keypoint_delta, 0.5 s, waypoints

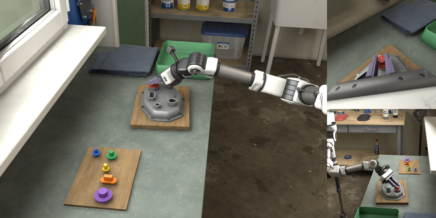R -33 730 1309, -69 57 44, 54 0 84, 19. Base. Camera 821, 0 55 84, 100 -1 0

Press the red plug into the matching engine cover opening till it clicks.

R496525503517512511497512479 B500500500
